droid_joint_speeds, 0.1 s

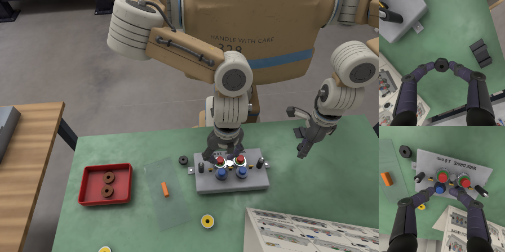R joints 117 4 -113 93 -68 24 72, 389 -89 107, 0 0 -100, -28 96 0, 29, tips 0 -23 146, 0 22 147. L joints 115 18 -109 114 -70 15 157, 341 154 88, 0 0 -100, -88 48 0, 25, tips 0 21 146, 0 -21 147. Torso joints 484. Base. Camera 702 -147 731, -56 -5 -82, -3 100 -5

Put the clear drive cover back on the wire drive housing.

[0.00, 0.57, -0.25, 0.06, 0.00, -0.07, -0.57, 0.78, 0.000, 0.000, 0.000, 0.000, 0.000, 0.000, 0.00, 0.00, 0.00, 0.01, 0.00, 0.00, 0.01, 0.92, 0.000, 0.000, 0.000, 0.000, 0.000, 0.000, 0.000, 0.000, 0.000, 0.00]
